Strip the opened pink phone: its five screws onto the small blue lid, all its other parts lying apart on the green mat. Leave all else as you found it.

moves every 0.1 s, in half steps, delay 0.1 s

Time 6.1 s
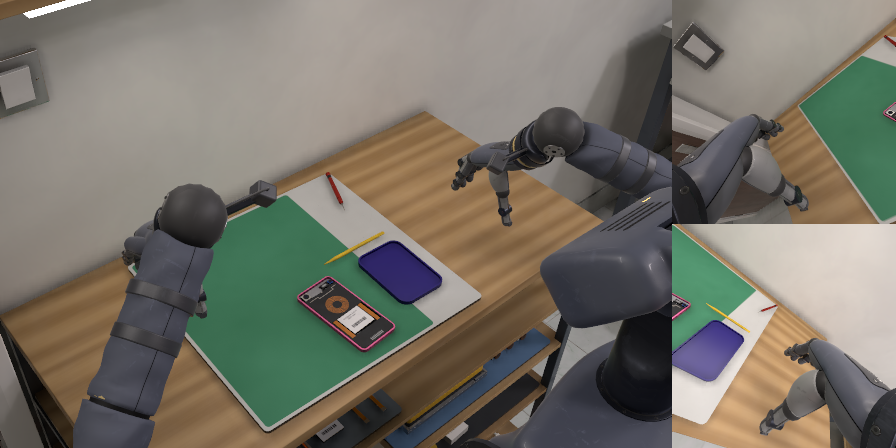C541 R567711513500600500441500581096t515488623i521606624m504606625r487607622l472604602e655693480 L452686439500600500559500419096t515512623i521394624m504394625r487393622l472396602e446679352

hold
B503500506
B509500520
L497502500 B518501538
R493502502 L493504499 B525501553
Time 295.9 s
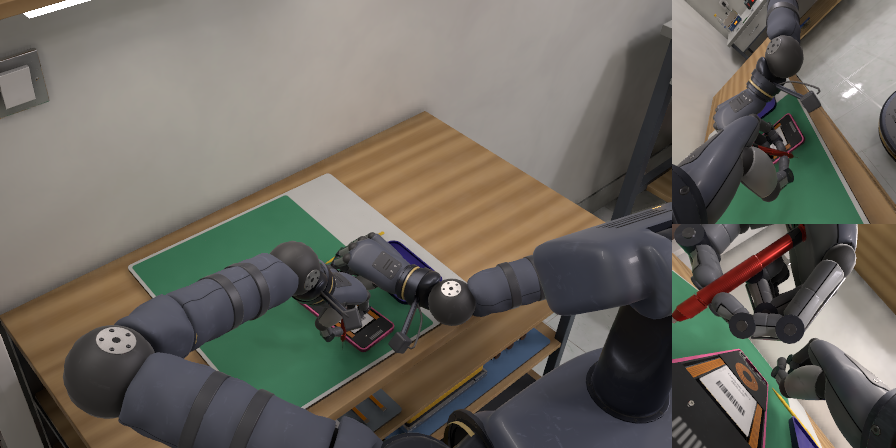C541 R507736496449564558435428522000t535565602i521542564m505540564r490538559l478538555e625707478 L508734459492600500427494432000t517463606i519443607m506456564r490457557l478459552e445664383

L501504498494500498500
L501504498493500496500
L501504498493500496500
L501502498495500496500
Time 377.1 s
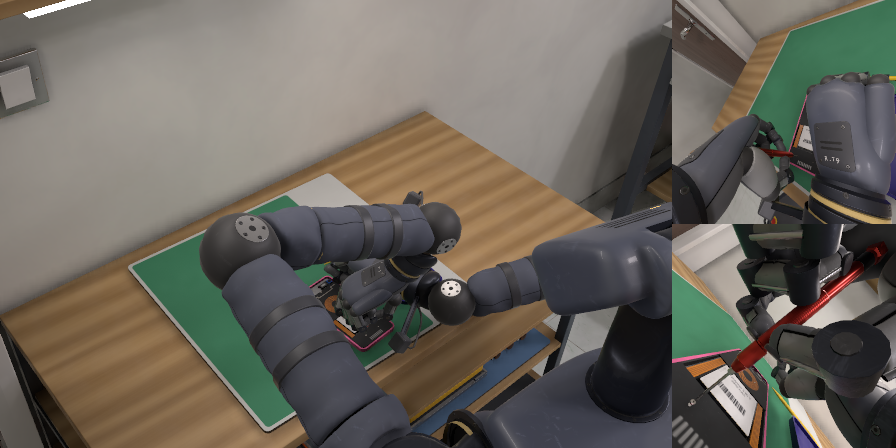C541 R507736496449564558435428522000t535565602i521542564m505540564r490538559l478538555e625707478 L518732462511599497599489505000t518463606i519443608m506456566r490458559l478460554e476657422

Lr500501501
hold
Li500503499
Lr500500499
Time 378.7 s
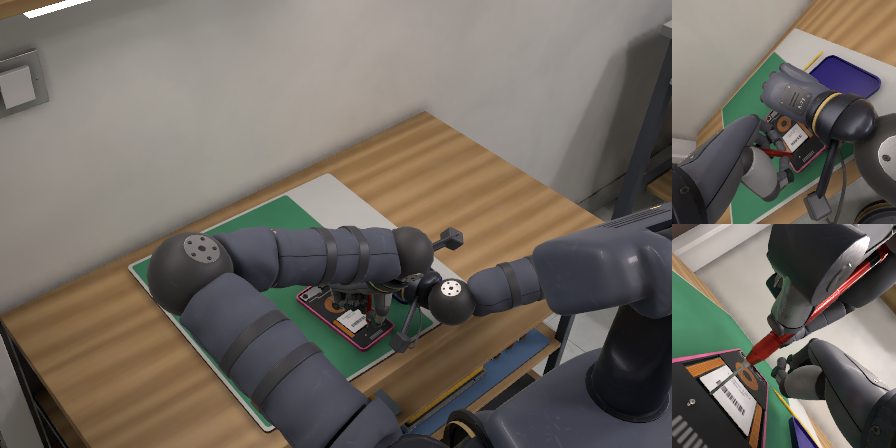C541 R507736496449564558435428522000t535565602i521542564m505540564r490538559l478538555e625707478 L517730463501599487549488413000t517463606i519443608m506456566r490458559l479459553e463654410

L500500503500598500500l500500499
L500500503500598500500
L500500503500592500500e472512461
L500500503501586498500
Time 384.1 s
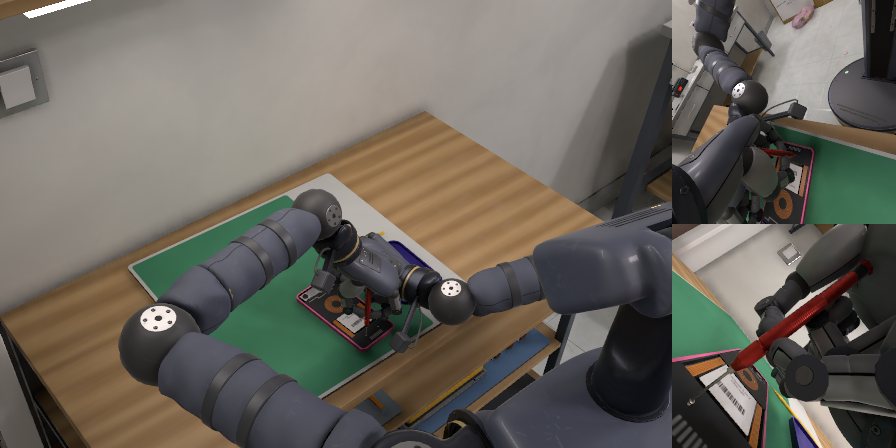C541 R507736496449564558435427522000t535565602i521542564m505540564r490538559l478538555e626707478 L518732465489599507401489504000t518463606i519443608m506456565r490458557l479459552e453676403

hold
hold
hold
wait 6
L500500500497498500500
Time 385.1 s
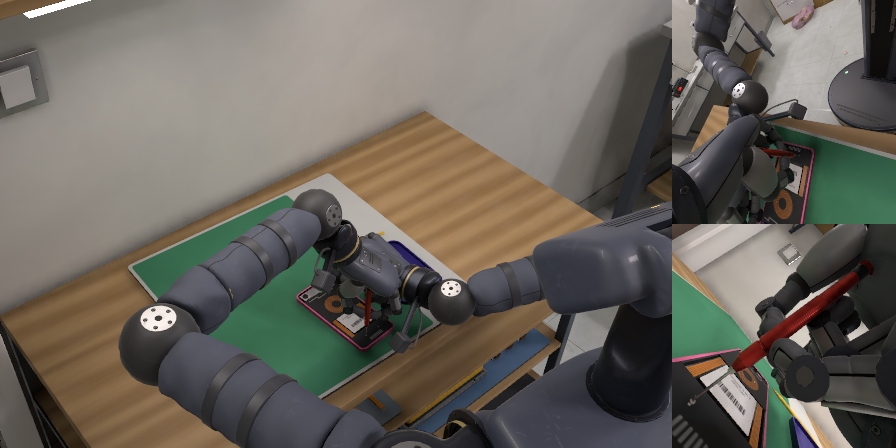C541 R507736496449564558435427522000t535565602i521542564m505540564r490538559l478538555e625707478 L518732465489599506401489504000t518463606i519443608m506455564r490458557l479459552e453676403

hold
L500500500500498500500i500503498l500499500
Lt500497499m500500501r500500501l500500501
hold
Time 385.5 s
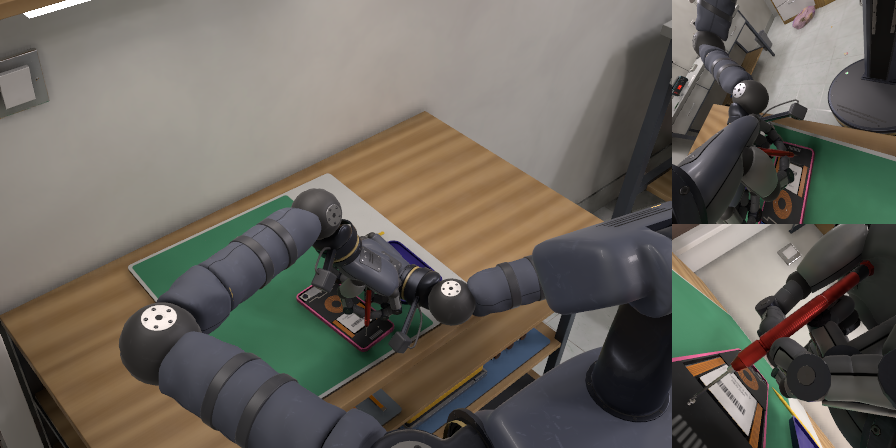C541 R507736496449564558435427522000t535565602i521542564m505540564r490538559l478538555e625707478 L518732465489599506401489503000t518463606i519443608m506455564r490458557l478459552e453676403

Lm500500502
Lr500500501
hold
hold
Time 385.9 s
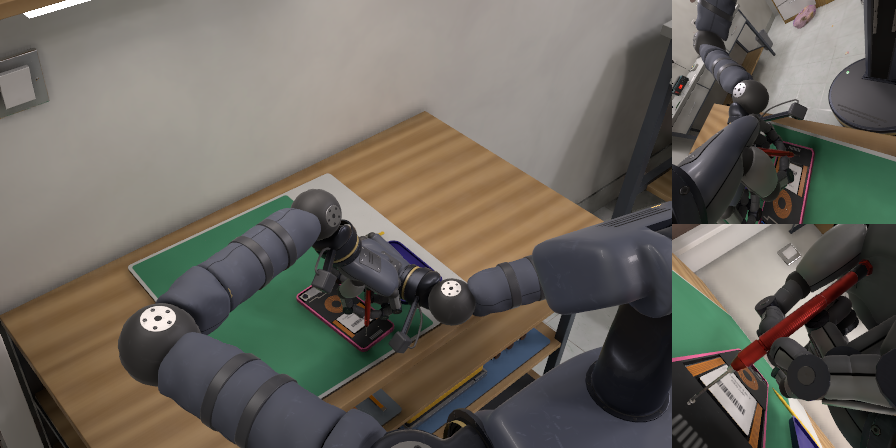C541 R507736496449564558435427522000t535565602i521542564m505540564r490538559l478538555e626707478 L518732465489599506401489503000t518463606i519443607m506456566r490458558l478459552e453676403

hold
L500502500500498500500
hold
L500500500500498500500
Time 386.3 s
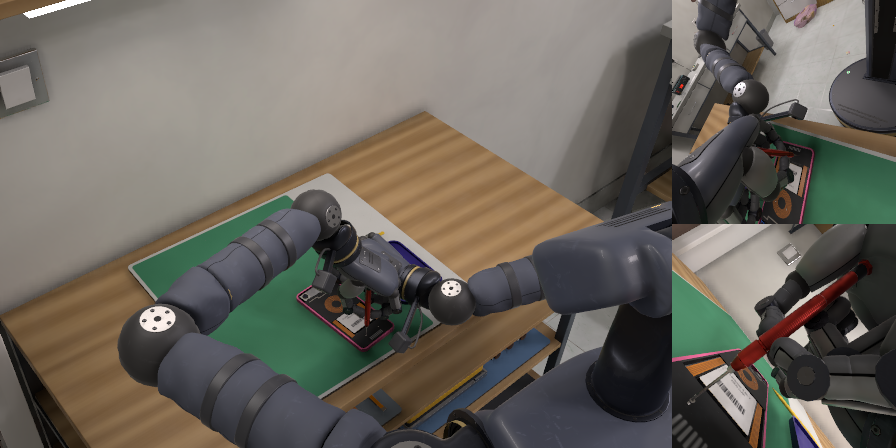C541 R507736496449564558435427522000t535565602i521542564m505540564r490538559l478538555e626707478 L518732465489599506401489502000t518463606i519443607m506456566r490458558l478459553e453676403

Lt501496498
hold
Lt501497498
Li500502499
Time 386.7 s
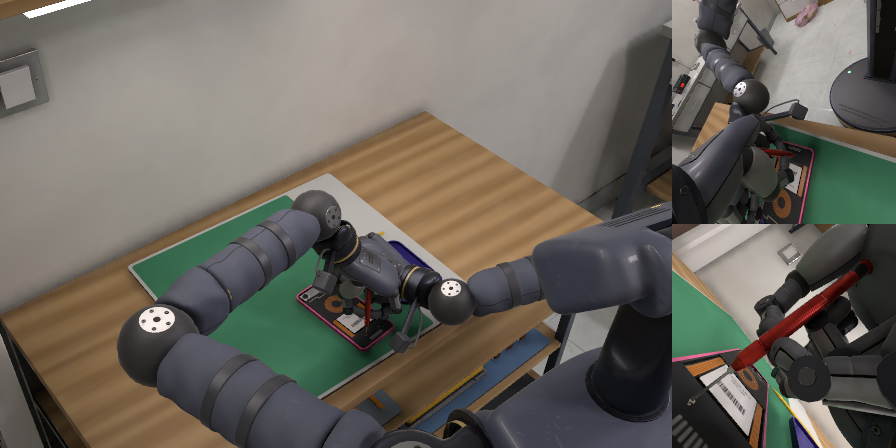C541 R507736496449564558435428522000t535565602i521542564m505540564r490538559l478538555e626707478 L518732465489599506401489501000t518463606i519443607m506456566r490458559l478459553e453676403

Ll500500501
hold
hold
hold
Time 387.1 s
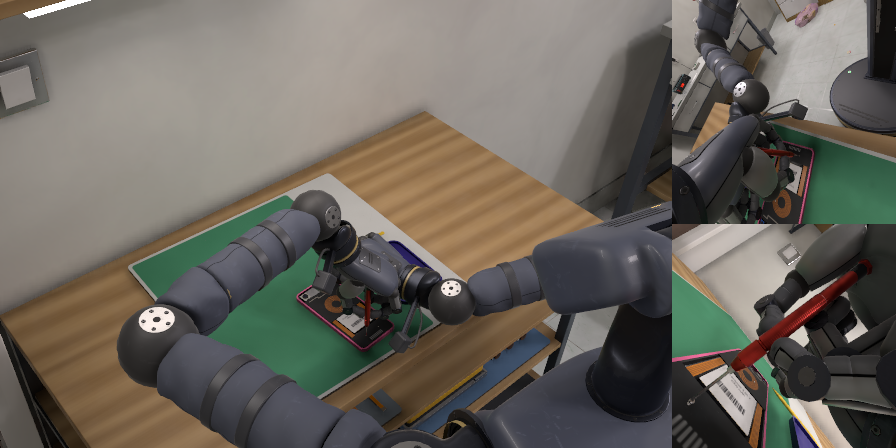C541 R507736496449564558435427522000t535565602i521542564m505540564r490538559l478538555e626707478 L518732465489599506401489501000t518463606i519443607m506456566r490458559l478459553e453676403

hold
hold
L500502500499498502500
hold
L500500500500498500500t500496499i501503499
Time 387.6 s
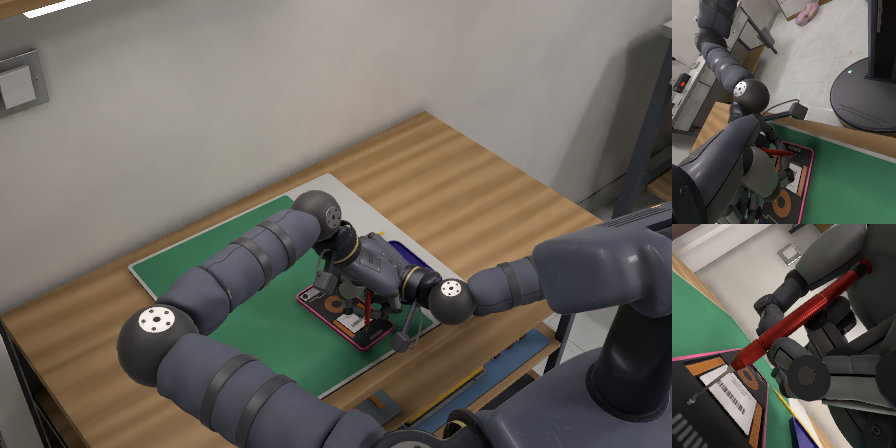C541 R507736496449564558435427522000t535565602i521542564m505540564r490538559l478538555e626707478 L518732465489599506401489500000t518463606i519443607m506456566r490458559l478459553e453676403

Lt500496498i501504498m500500499r500500499l500500499
hold
Lm500500498r500499498
Lt500497499i500503499m500500499r500500499
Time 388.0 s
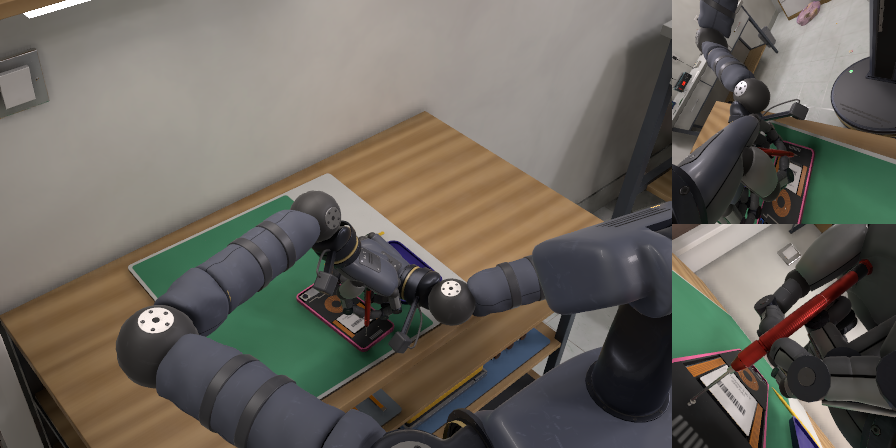C541 R506736496449564558435427522000t535565602i521542564m505540564r490538559l478538555e625707478 L518732465489599506401489500000t518463606i519443607m506455565r490458558l478459552e453676402

Lm500500501
Lr500501501l501500501
hold
hold
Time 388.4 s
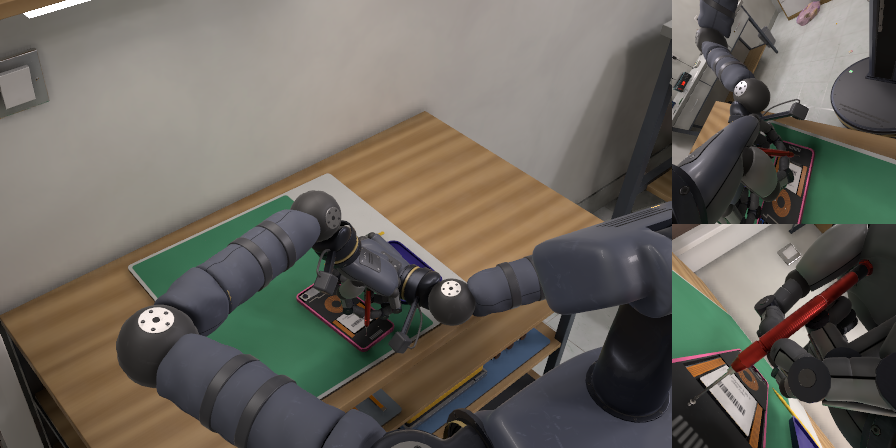C541 R507736496449564558435428522000t535565602i521542564m505540564r490538559l478538555e625707478 L518732465489599506401489500000t517463606i518443608m506455565r490458558l479459553e453676402

hold
hold
L499498502
L500494500r500500501
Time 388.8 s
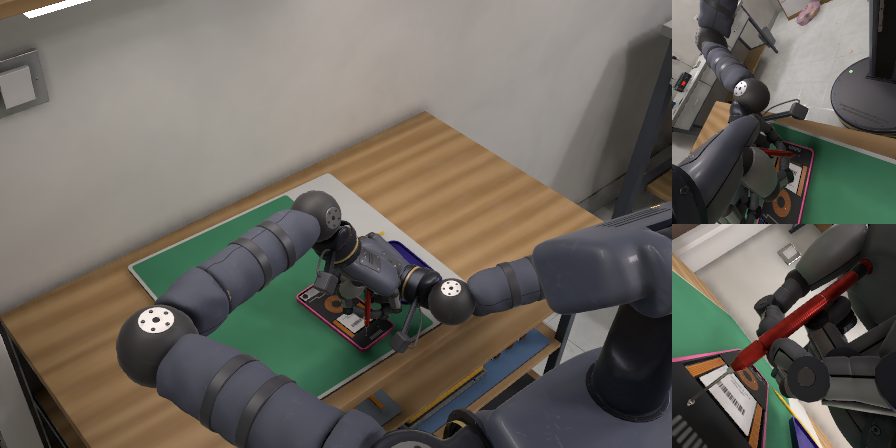C541 R507736496449564558435428522000t535565602i521542564m505540564r490538559l478538555e625707478 L518732465489599506401489500000t517463606i518443608m506455566r490458558l479459553e453676402

L498488496503500503500
L495486491507500504500
L483490483
L471496476
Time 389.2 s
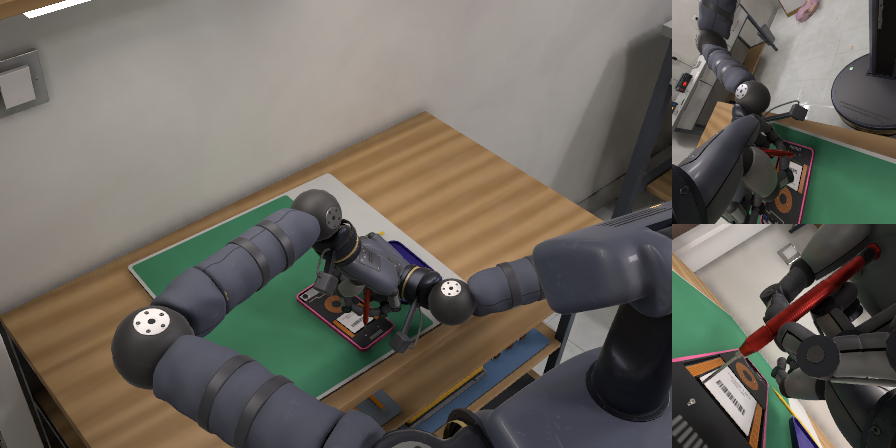C541 R507736496449564558435428522000t535565602i521542564m505540564r490538559l478538555e625707478 L517730464487599509401487499000t517463606i518443608m506455566r490458559l479459553e452675401

L468502473
L471506476
L482512485e491502482
L494518495e495502491
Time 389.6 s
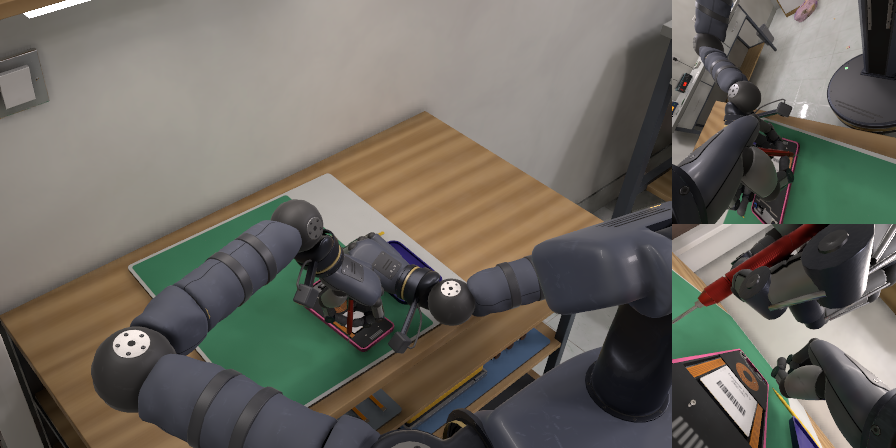C541 R506736496449564558435428522000t535565602i521542564m505540564r490538559l478538555e625707478 L510730459487599509401487499000t517463606i518443608m506455566r490458559l479459553e448676394

L500516500e500504500
L500512500e500502500
L500510500
L500508500
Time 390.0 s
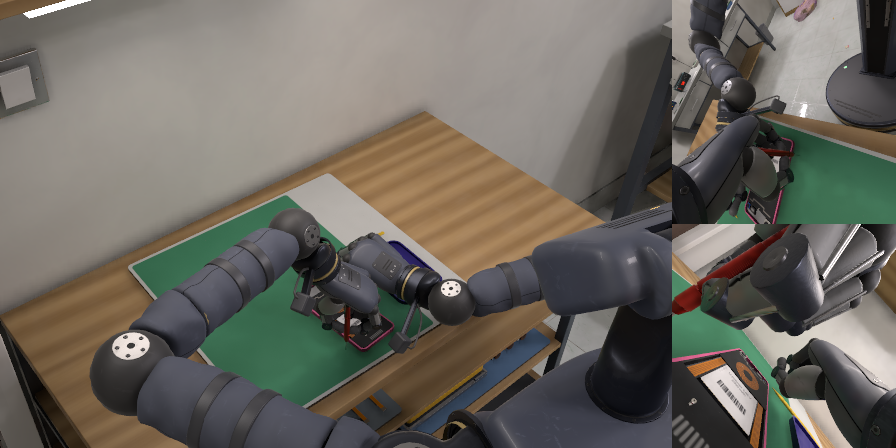C541 R507736496449564558435428522000t535565602i521542564m505540564r490538559l478538555e625707478 L509734459487599509401487499000t517463606i518443608m506455566r490458559l479459553e447676393

L500506500
L500504500
L500504500
Lt501496498r500500499
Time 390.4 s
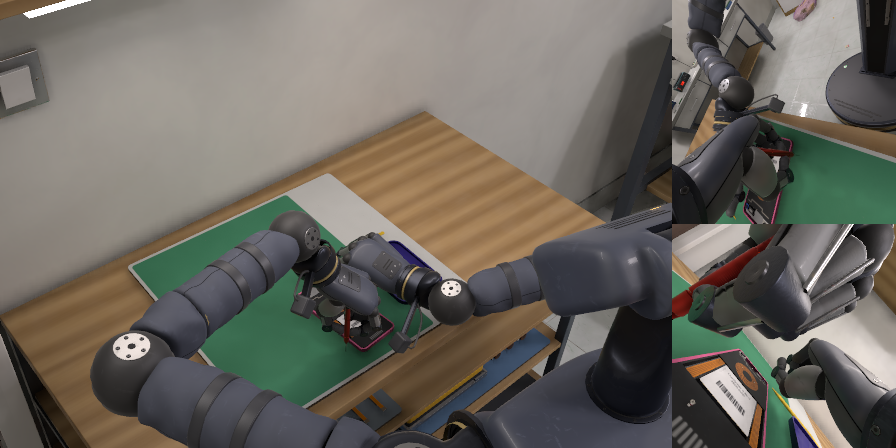C541 R507736496449564558435428522000t535565602i521542564m505540564r490538559l478538555e625707478 L510735459487599509401487499000t517463606i519443608m506455566r490458559l479459553e448677393

Li501504498
Lm500500499r499499498l500500499
hold
Li500503499
Lt500497499
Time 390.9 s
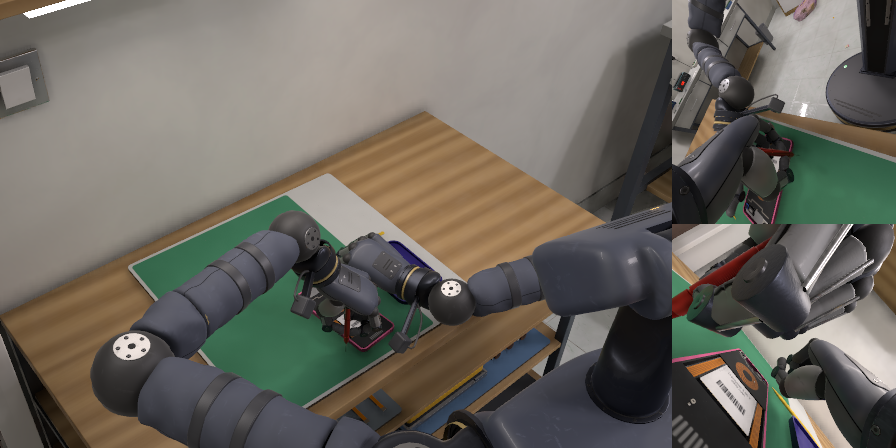C541 R507736496449564558435428522000t535565602i521542564m505540564r490538559l478538555e625707478 L510735459487599509401487499000t518463606i519443607m506455565r490458558l479459552e448677393

L498504499i500502499m500500501r500500501l500500501
L500504497497500500500
L500504497
L500504497496500499500m500500501r500501501l501500501
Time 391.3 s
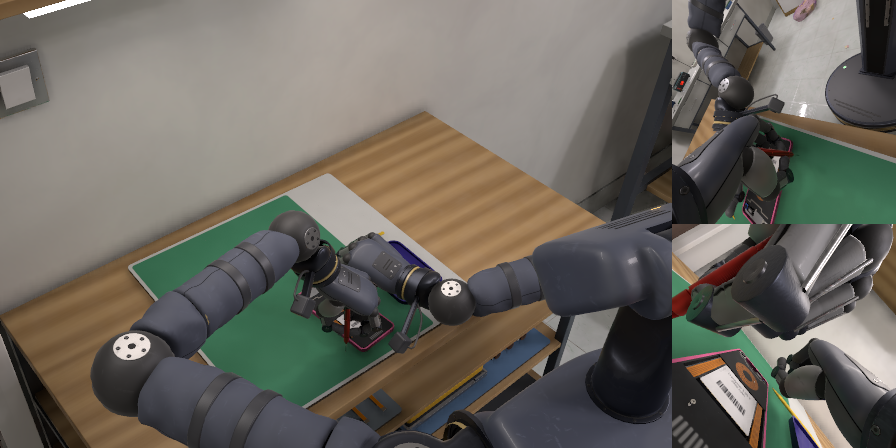C541 R507736496449564558435428522000t535565602i521542564m505540564r490538559l478538555e625707478 L509735459487599508401487499000t517463606i519443607m506455566r490458558l478459553e448677393

L498504496496500499500t501498499m500501502
L499504494494500501500r500501501
hold
L501504496497500500500
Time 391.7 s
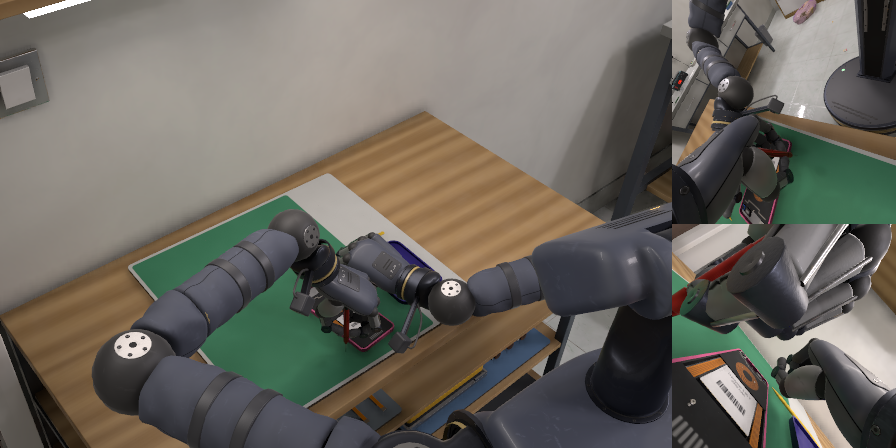C541 R507736496449564558435428522000t535565602i521542564m505540564r490538559l478538555e625707478 L509735458487599506401487500000t517464606i519443607m506457567r490459559l479459554e448677394

L501504496496500499500r500500501
L499504494494500501500l500501501
hold
hold
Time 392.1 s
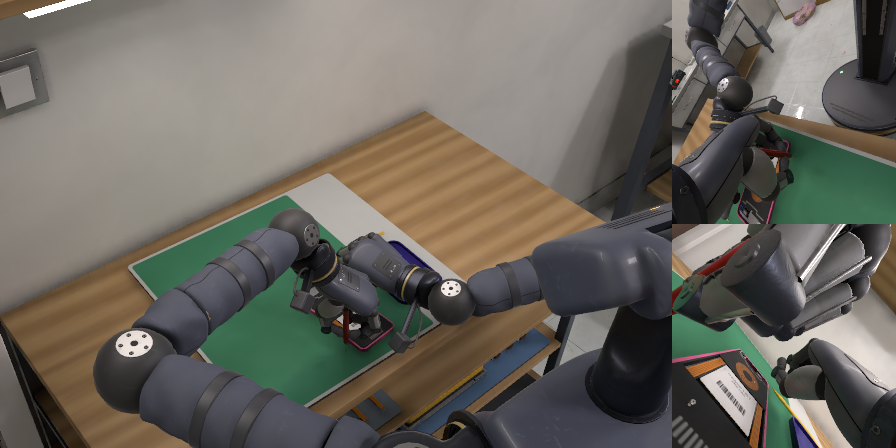C541 R507736496449564558435428522000t535565602i521542564m505540564r490538559l478538555e625707478 L509735458487599504401487500000t517464606i519443607m506457567r490459560l478460554e448677394

hold
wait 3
L501504496497500500500
L499504494
L499504494497500500500
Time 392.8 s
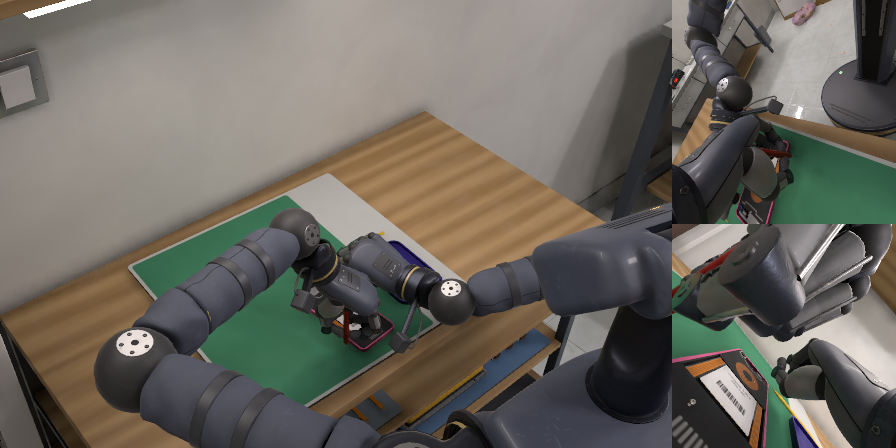C541 R507736496449564558435428522000t535565602i521542564m505540564r490538559l478538555e625707478 L509735457487599503401487500000t517464606i519443607m506457567r490459561l478460555e448677394

hold
hold
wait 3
L499504494497500500500
hold
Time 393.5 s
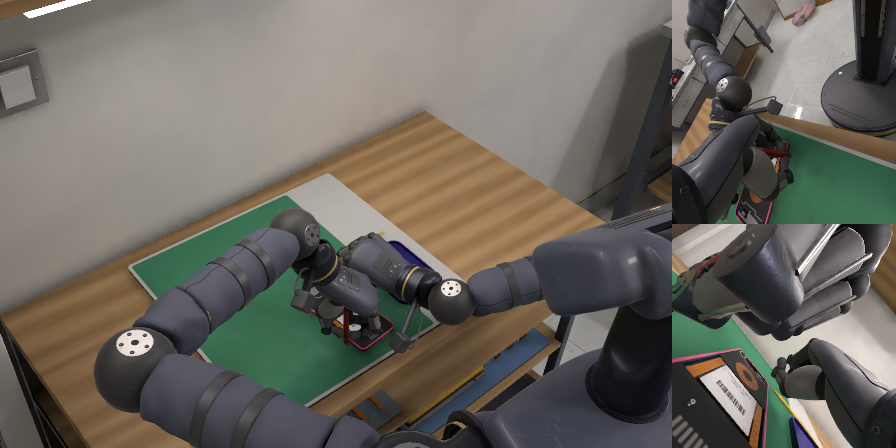C541 R507736496449564558435428522000t535565602i521542564m505540564r490538559l478538555e625707478 L509735457487599502401487500000t517464606i519443607m506457567r490459561l478460555e448677394

L499504494496500499500
L499504494
hold
hold
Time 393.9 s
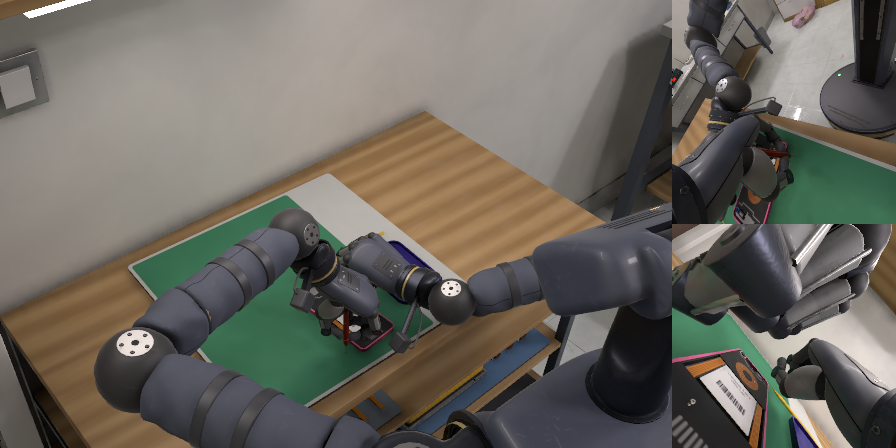C541 R507736496449564558435428522000t535565602i521542564m505540564r490538559l478538555e625707478 L509735456487599501401487500000t517464606i518443607m506457567r490459561l478460555e448677394

hold
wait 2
L501502496497500500500
hold
L499504494497500500500
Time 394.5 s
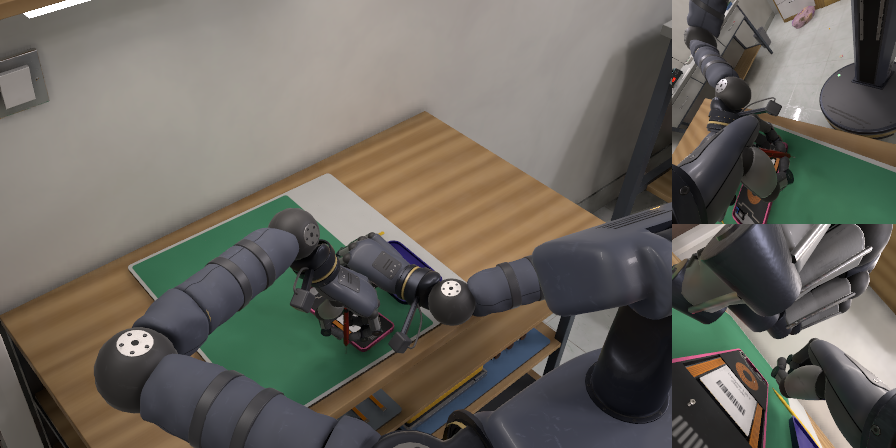C541 R507736496449564558435428522000t535565602i521542564m505540564r490538559l478538555e625707478 L509735456487599500401487500000t517464606i518443608m506457567r490459561l478460555e448677394

hold
hold
L500502497
hold
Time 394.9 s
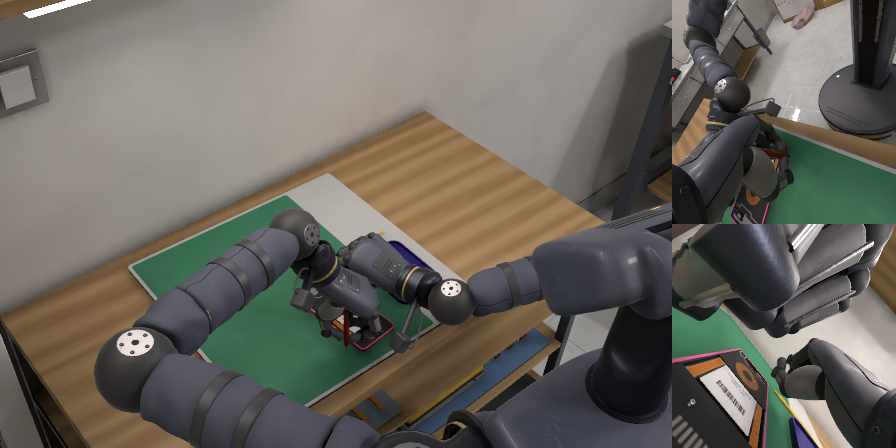C541 R507736496449564558435428522000t535565602i521542564m505540564r490538559l478538555e625707478 L509735456487599499401487500000t517464606i518443608m506457567r490459561l478460555e448677394

hold
hold
Lt502494497i500504498
Lt502492496i501505497m500499498r500499498l501499498
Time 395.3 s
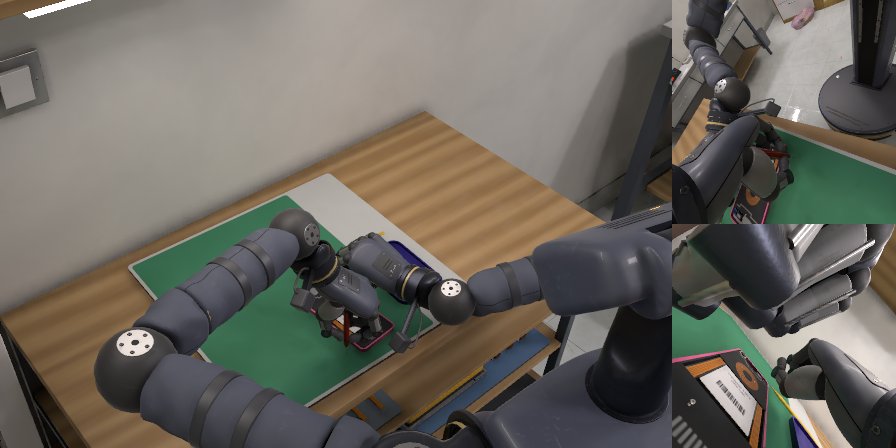C541 R507736496449564558435428522000t535565602i521542564m505540564r490538559l478538555e625707478 L509735456487599499401487500000t517464606i518443608m506457567r490459561l478460555e448677394

Lr500499497
Li501506497m500500497
Lm500500497r500499498l500499498
Lm500499498r500499498
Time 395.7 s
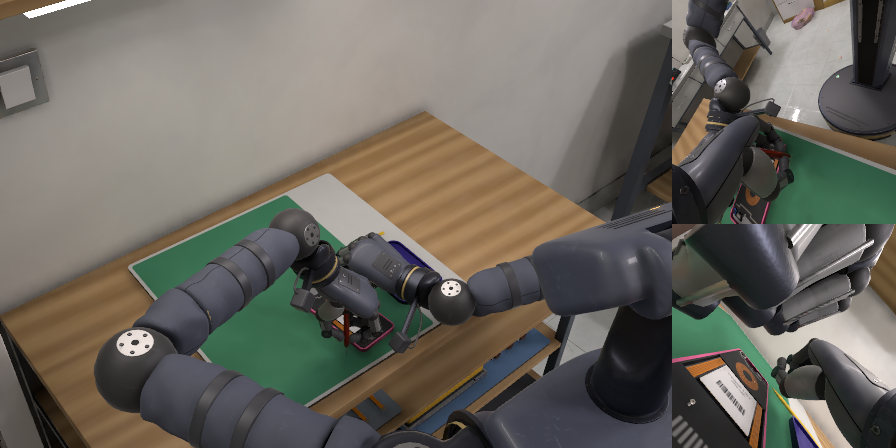C541 R507736496449564558435428522000t535565602i521542564m505540564r490538559l478538555e625707478 L509735456487599499401487500000t517464606i518443608m506456565r490458558l479459553e448677394

hold
hold
hold
L500498500
L499496507
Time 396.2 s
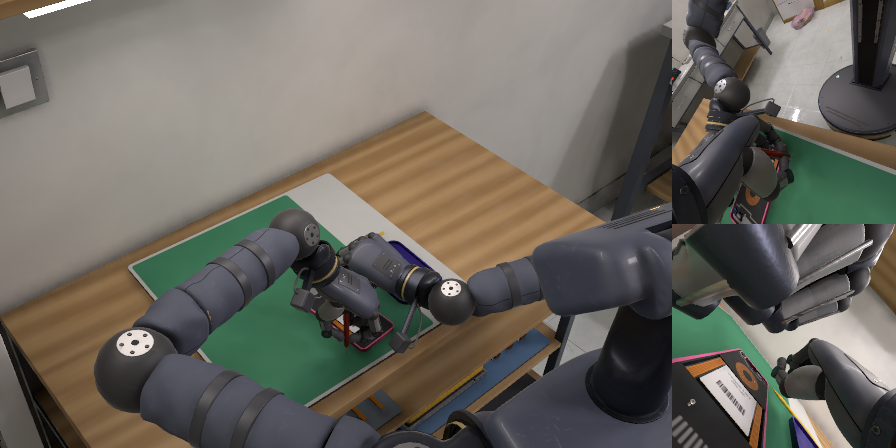C541 R507736496449564558435428522000t535565602i521542564m505540564r490538559l478538555e625707478 L509735456487599499401487500000t517464606i518443608m506455563r490457556l478458551e448677394

L500494516
L503494515510500500500
L502492510521500499500
L500488503518500500500
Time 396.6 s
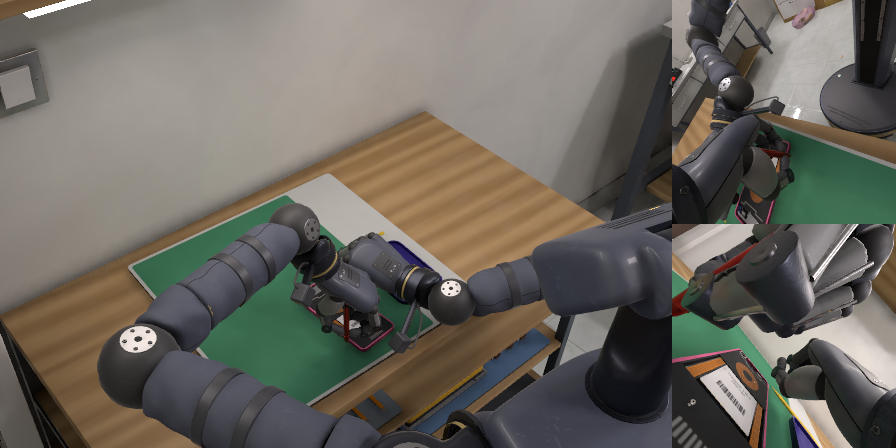C541 R507736496449564558435428523000t535565602i521542564m505540564r490538559l478538555e625707478 L510734458487599502401487500000t518463606i518443608m506455563r490457556l478458551e449677395

L498484499
L500482500
L502482501
hold
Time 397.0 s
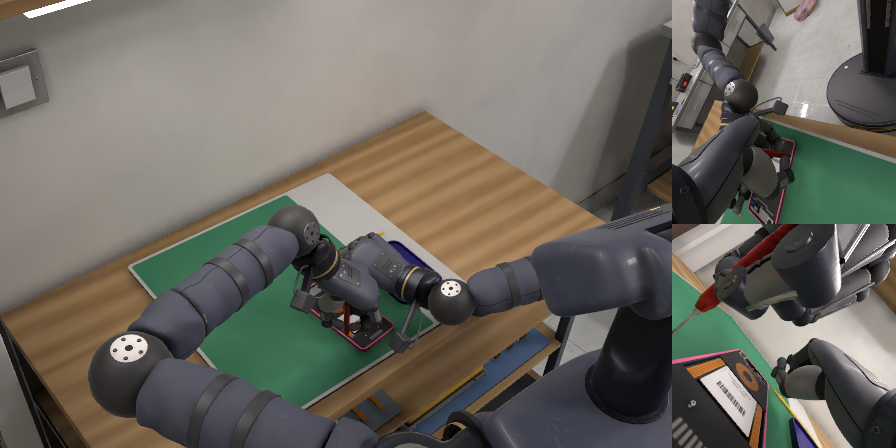C541 R507736496449564558435428522000t535565602i521542564m505540564r490538559l478538555e625707478 L509731459487599510401487499000t518463606i518443608m506455563r490457556l478458551e447676393

L500496500
hold
hold
hold
L502500507488502498500
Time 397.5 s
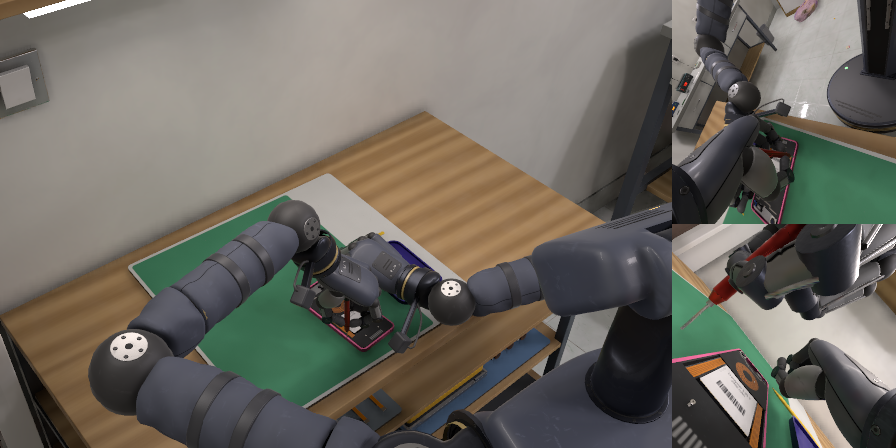C541 R507736496449564558435428522000t535565602i521542564m505540564r490538559l478538555e625707478 L510730459487599510401487499000t518463606i518443608m506455563r490457556l478458551e447675393

L507500514478504498500
L516500516484508500500e524494543
L521500512494512501500e519492531
L524500509500512500500
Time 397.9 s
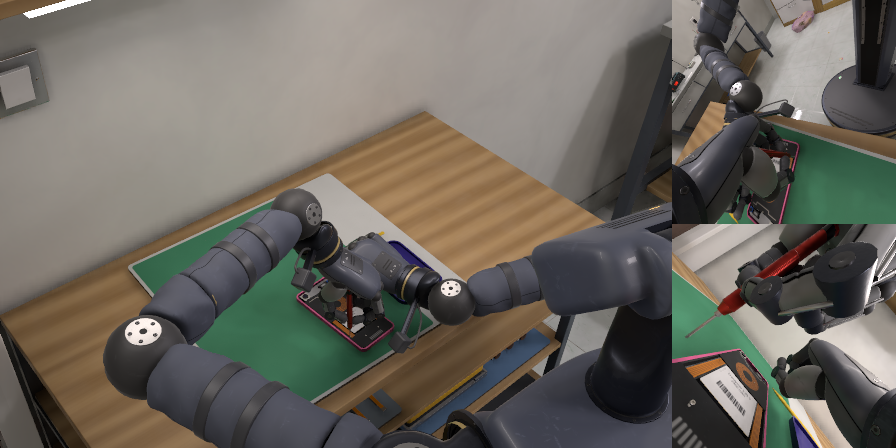C541 R507736496449564558435428523000t535565602i521542564m505540564r490538559l478538555e625707478 L511730461488599500401488504000t518463606i518443608m506455563r490457556l478458551e451675399

L524500509501514498500
L519500511500512500500
L516502508500510500500
L513502506500506500500
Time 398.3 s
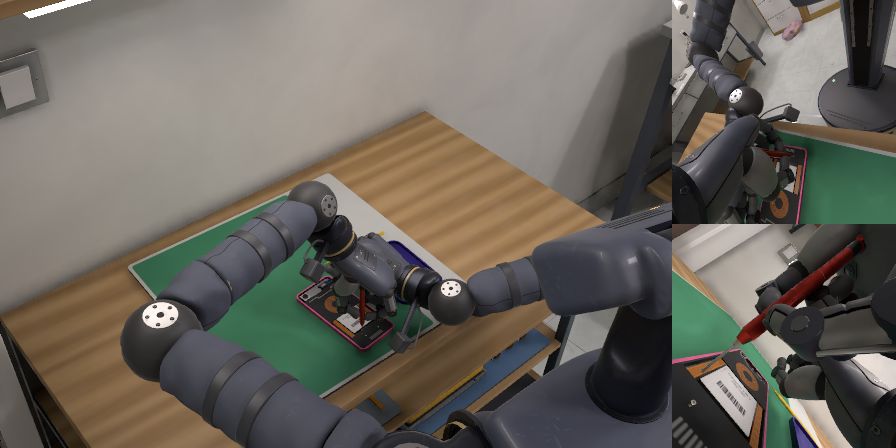C541 R506736496449564558435428522000t535565602i521542564m505540564r490538559l478538555e625707478 L516730463489599501402489513000t518463606i518443608m506455563r490457556l478458551e454675405

L506502502500504500500
L502502501500500500500
L500504500500496500500
L500504500500494500500
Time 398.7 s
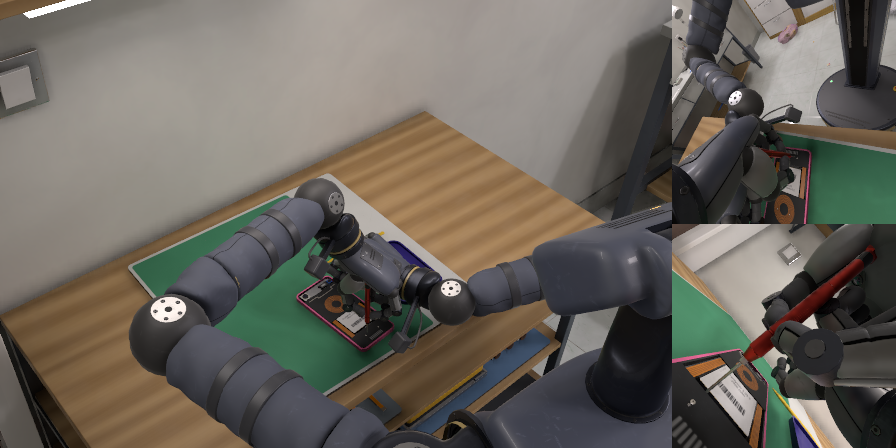C541 R507736496449564558435428522000t535565602i521542564m505540564r490538559l478538555e625707478 L518730464489599501402489516000t518463606i518443608m506455563r490457556l478458551e456676406

L500502500500494500500
L500500500500494500500
L501500498500494500500
L501500498500494500500
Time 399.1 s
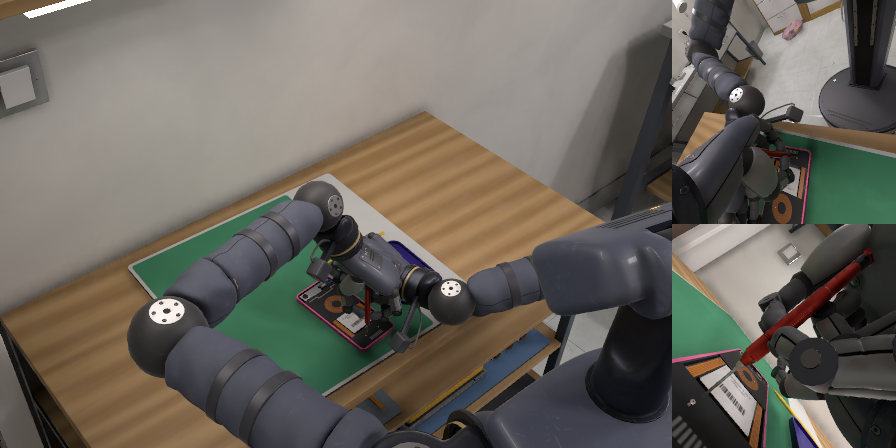C541 R507736496449564558435428522000t535565602i521542564m505540564r490538559l478538555e625707478 L518731464489599500401489511000t518463606i518443608m506455563r490457556l478458551e455676406

L500500500
hold
L500500500500498500500
hold
